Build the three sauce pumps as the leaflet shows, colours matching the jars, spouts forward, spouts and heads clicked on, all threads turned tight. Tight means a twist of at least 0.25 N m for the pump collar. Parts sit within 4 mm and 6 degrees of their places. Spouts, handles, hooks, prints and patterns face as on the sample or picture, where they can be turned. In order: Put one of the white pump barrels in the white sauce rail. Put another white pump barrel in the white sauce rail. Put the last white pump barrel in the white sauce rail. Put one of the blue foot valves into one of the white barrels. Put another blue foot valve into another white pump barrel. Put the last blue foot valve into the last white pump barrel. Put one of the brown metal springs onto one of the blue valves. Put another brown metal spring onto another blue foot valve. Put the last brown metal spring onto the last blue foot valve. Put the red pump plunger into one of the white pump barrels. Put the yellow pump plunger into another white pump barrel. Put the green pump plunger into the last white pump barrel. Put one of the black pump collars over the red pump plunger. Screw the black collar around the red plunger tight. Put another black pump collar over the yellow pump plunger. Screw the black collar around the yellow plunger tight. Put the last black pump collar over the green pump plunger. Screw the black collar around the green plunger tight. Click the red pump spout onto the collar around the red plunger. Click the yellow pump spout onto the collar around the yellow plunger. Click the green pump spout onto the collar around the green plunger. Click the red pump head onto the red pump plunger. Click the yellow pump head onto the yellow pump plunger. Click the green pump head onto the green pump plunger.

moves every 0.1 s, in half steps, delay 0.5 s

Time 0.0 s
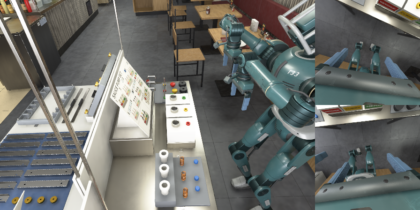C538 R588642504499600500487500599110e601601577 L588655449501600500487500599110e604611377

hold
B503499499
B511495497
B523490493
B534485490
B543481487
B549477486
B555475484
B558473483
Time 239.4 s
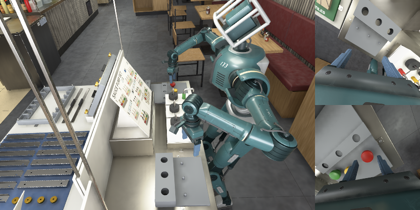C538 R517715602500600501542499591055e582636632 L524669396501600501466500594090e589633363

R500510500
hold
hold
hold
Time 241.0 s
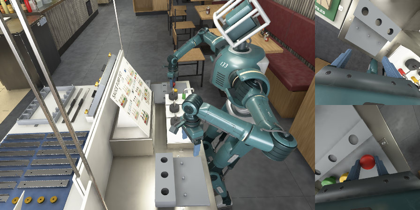C538 R517724602500600501542499591040e578637631 L524669396501600501466500594090e589633363

R501456488
R498440470
R497432447
R496434426
R495438413
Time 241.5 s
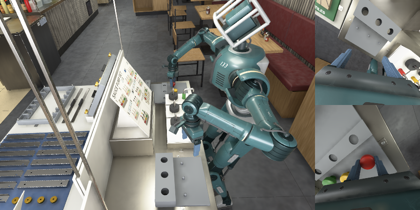C538 R517721602500600501542499591040e579636632 L524669396501600500466500594090e589633363

R496442411
R496442411e442480483
R496442411498498499500e437476480
R496440411e429472470
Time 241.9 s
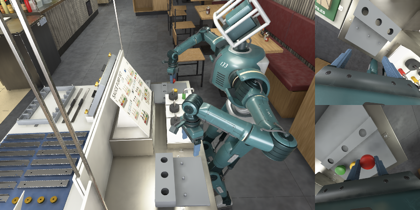C538 R516709594499600501542499591040e579635632 L524669396501600500466500594090e589633363

R495440410
R495442410
R496442411
R496444408
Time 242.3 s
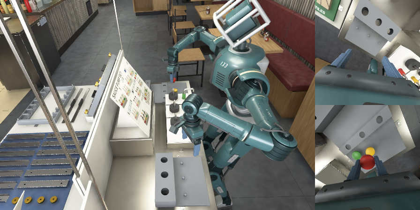C538 R516695572499600501542499591040e565631628 L524669396500600500466500594090e589633363

R494448407500498500500
R496454404e432456429
R494458400e435458421
R495468399
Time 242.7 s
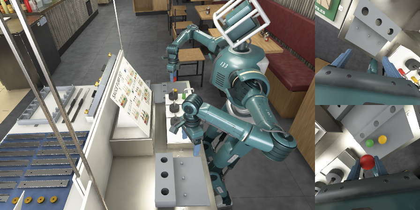C538 R515681552499600501542500591040e549624619 L524669396501600500466500594090e588634363

R495476396
R493484395
R494490393
R494496393e465486400
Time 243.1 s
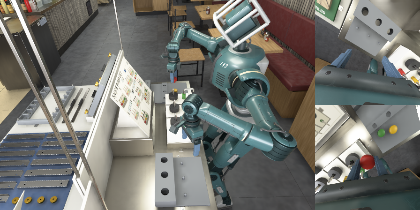C538 R514672534499600501541499591040e538618608 L524669396500600500466500594090e589633363

R494498393e474486399
R494500393
R495500391
R494500393497498501500
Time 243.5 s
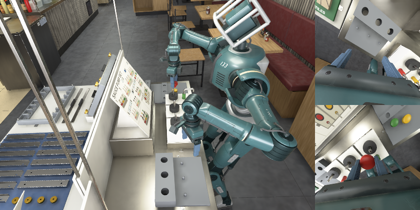C538 R513667508500600501541499591040e523612582 L524669396501600500466500594090e589633363

R494500393
R494504400
R494508412
R495514439e510508437
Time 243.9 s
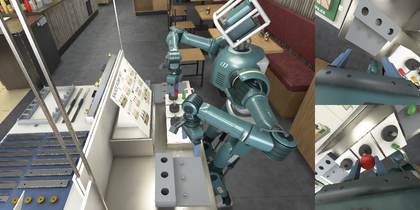C538 R513667487499600501541499591040e519610565 L524669396501600500466500594090e589633363

R497518469e507504468
R496514488
R498508496
hold
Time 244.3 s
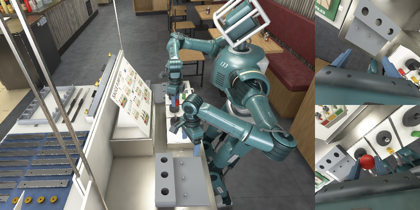C538 R512667465500600500540500592040e519612542 L524669396501600500466500594090e589633363

hold
hold
hold
R500508500
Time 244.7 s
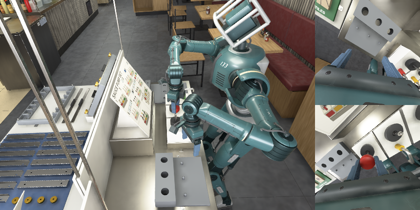C538 R512670458499600500540500592040e521613533 L524669396501600500466500594090e589633363

R500518500
R500524500
R500524500
R502524501
R502528501
R500532500
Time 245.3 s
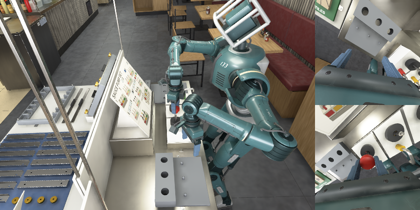C538 R511672458499600500540500592040e521615533 L524669396501600501466500594090e589633363

R500538500
R500538500
hold
hold
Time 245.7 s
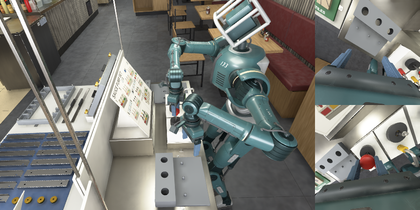C538 R512675458499600499540501592040e520616533 L524669396500600500466500594090e589633363

R500516500
R500504500501500498515
R500500500
hold
hold
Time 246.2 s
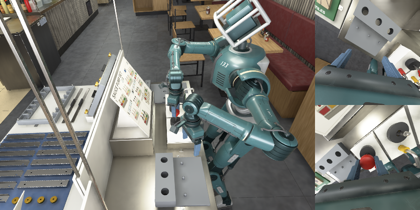C538 R512676458498600499540501592040e520617533 L525669396500600500466500594090e589633363

R500496500
R500484500
R499468502
R499452509
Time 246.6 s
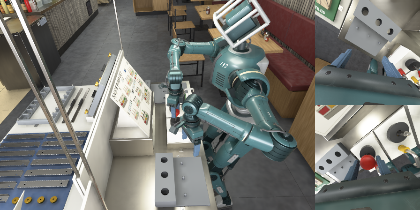C538 R512677458499600500540500592055e520617533 L524669396501600501466500594090e589634363

R501444520500498500500e504466519
R505462547500494500500
R506486574500490500500
R506502595500488500500
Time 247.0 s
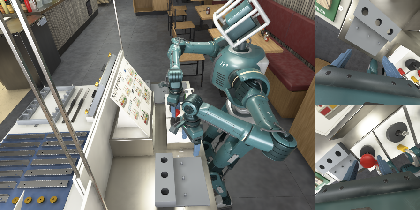C538 R512674458499600500540500592055e520617533 L524669396501600501466500594090e589633363

R506506603501488498500
R509508606503488499500e503498605
R509508606503486499500e510500605
R509508606500484500500e515508604
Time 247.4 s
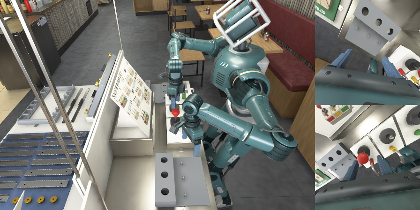C538 R512665465499600500538501593055e520611538 L524669396500600501466500594090e589633363

R507508605500482500500e523512604
R506510607501484498500e531512602
R507512605501486498500
R508516604501486498500
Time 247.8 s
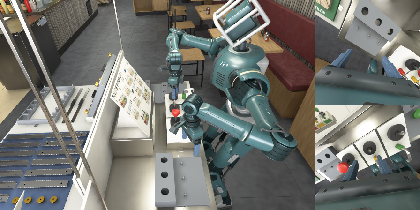C538 R514666491499600500527500596055e519611565 L524669396501600501466500594090e589633363

R508520604503486499500
R508528601503486499500
R508536601500486500500
R508544596500484500500
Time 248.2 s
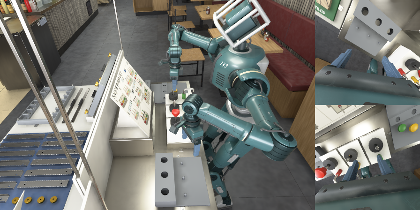C538 R515668511499600500517501599055e523613583 L524669396501600501466500594090e589633363

R507550591502484501500e570530565
R505558587503486499500e570532558
R506562585501486498500e571532549
R505566583500486500500
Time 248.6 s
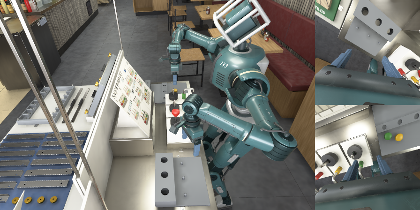C538 R516673533499600500506500600055e534619603 L524669396500600501466500594090e589633363

R506566581500486500500
R506570578500484500500
R503570572502482501500
R505568558502486501500
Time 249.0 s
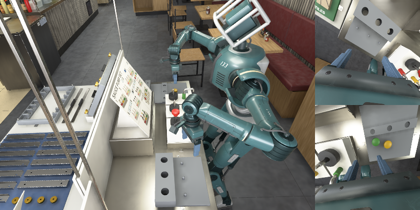C538 R517687556500600500493500600055e553628622 L524669396501600501466500594090e589633363

R502562540500492500500
R500546522500496500500
R501530510
R499514502500498500500
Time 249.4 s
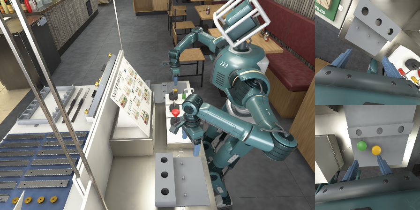C538 R518702573500600500481499598055e567634628 L524669396501600501466500594090e589633363

R500504500
hold
hold
hold
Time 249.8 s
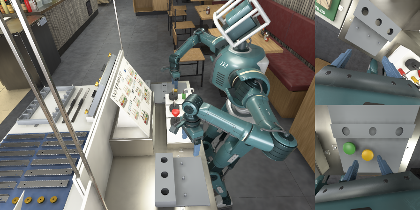C538 R519712579500600501477499597055e570636629 L524669396501600501466500594090e589633363

R500512500
R500524500
R500532500
R501536498
R501532498
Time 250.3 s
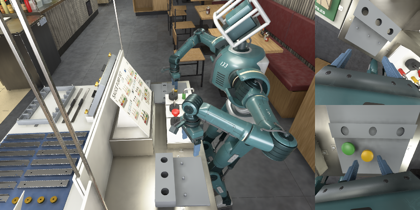C538 R519713579500600501476499597055e570637629 L524669396501600501466500594090e589633363

R500526500
R498516499
R500510500
hold
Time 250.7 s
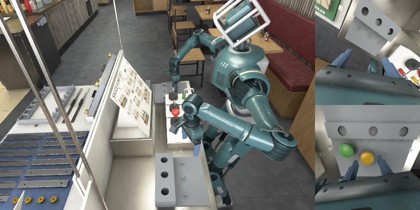C538 R519718579500600501476499597055e569638629 L524669396501600500466500594090e589633363

hold
R500500500500500500460
R500500500500500500460
R500500500500500500460
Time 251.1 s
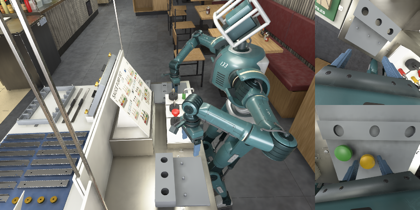C538 R519723579500600501476499597055e567640628 L524669396501600501466500594090e589633363

R500500500500500500460
R500500500500500500490
R500500500500500500490
R500496500500500500490
R500484500e502490501
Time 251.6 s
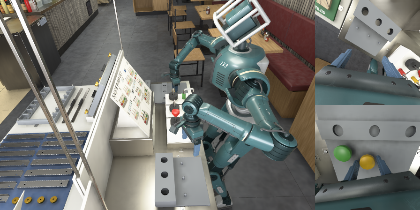C538 R519724579500600501476499597042e567640628 L524669396501600501466500594090e589633363

R499466497e505484503
R499442490
R499424480
R497420462
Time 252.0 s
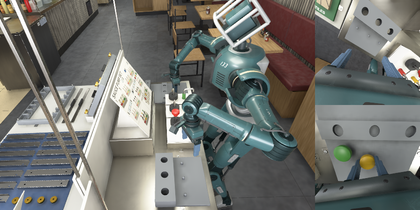C538 R519724579500600501476499597039e567640628 L524669396501600501466500594090e589633363

R494422443
R494424429
R493428423500500500500
R494428419e429466463
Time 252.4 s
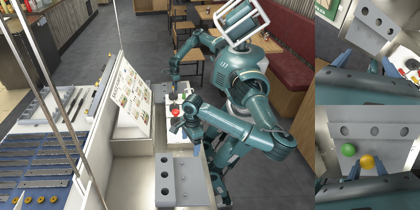C538 R519714577499600501476499597039e568637629 L524669396501600501466500594090e589633363

R492428418
R491428420500500500500
R492430418
R493436416
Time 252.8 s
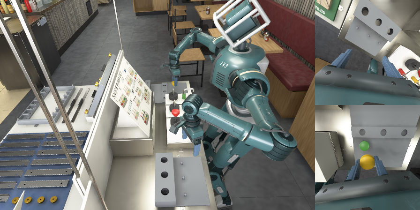C538 R517695562499600501477499597039e558632625 L524669396501600500466500594090e589633363

R492442411e437458429
R489452404e438460420
R491462398e440466413
R492476396e445478409
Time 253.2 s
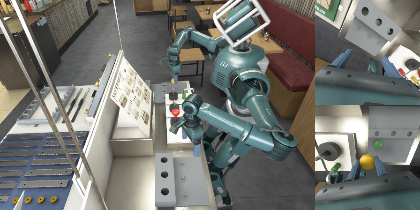C538 R516681546499600501477499597039e546626617 L524669396501600500466500594090e589633363

R489486394e451482403
R489496394e460484401
R490500395e467492401
R492506406e475500411
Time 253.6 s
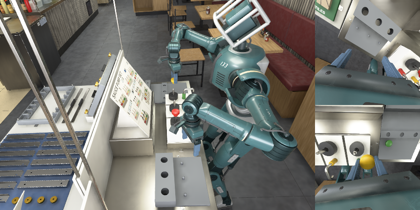C538 R515669523499600501477499597039e529616596 L524669396501600500466500594090e589633363

R493512423
R494516451
R495518478
R497512493
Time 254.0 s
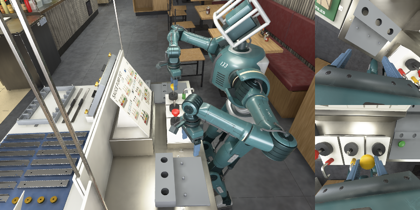C538 R513667503499600501477499597039e522613580 L524669396501600500466500594090e589633363

hold
hold
hold
hold
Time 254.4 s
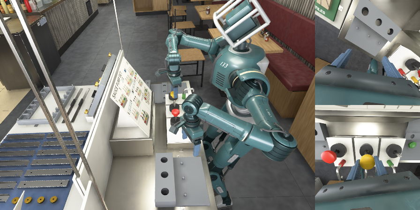C538 R512670488499600501477499597039e518614563 L524669396500600500466500594090e589633363

R502510501
R503520499
R501524498
R500522500
R500522500
R500528500
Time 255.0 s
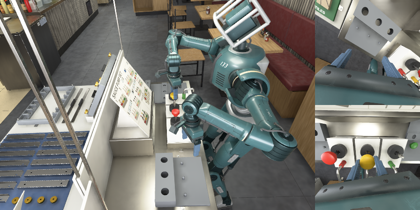C538 R512670488499600500477500597039e518615563 L524669396501600501466500594090e589633363

R499534502
R499538502
R499538502
hold
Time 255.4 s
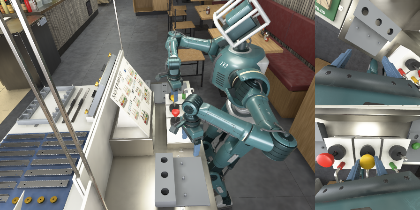C538 R512675488499600500477500597039e517617563 L524669396500600501466500594090e589633363

hold
R501516503
R501504503501500498516
R501500503
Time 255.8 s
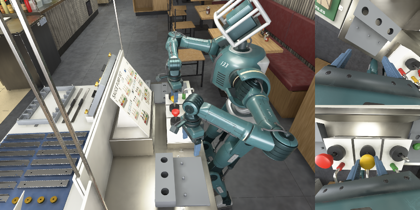C538 R512677488498600500477500597039e517618563 L525669396500600500466500594090e589633363

hold
hold
R500496500
R498482499
R500466500e506476502
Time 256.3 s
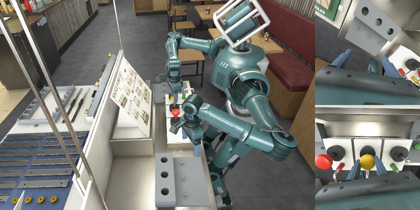C538 R512677488499600500477500597044e517618563 L524669396501600501466500594090e589634363

R501450510
R501444524500504500500
R501464553500508500500
R501490582500512500500
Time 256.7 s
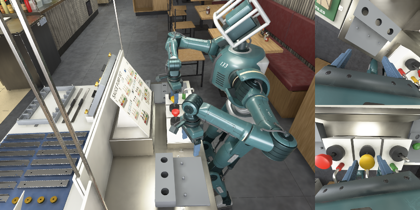C538 R512675488499600500477500597055e517617563 L524669396501600501466500594090e589633363

R502506602501516498500
R502510609501518498500e535510600
R503514612500518500500e545510602
R502518609500518500500e553514597
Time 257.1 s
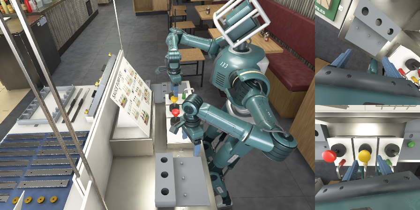C538 R512665494499600500480500598055e520612569 L524669396501600501466500594090e589634363

R504530606501518498500
R503544600503518499500
R501560592502518501500
R500574584500520500500
